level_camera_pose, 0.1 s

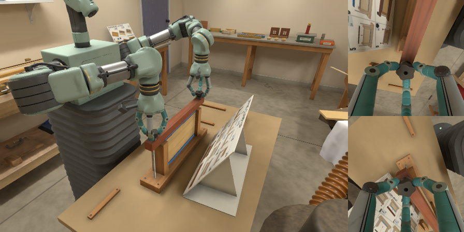R -74 413 601, 0 100 0, 0 0 100, 33, tips 0 -25 146, 22 12 146, -21 12 146. L 119 413 935, 0 100 0, -96 0 -28, 33, tips 0 25 146, 22 -13 146, -21 -11 145. Base. Camera 651, 0 50 87, 100 0 0
R482603400500600500500500600033t500500500i500500500m500500500 L530603484500600500404500472033t500500500i500500500m500500500 B500500500

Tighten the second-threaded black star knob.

R482603401500600500547499588018t500514494i482492491m516490492 L530603483500600500403500523018t500484493i483515490m522507490
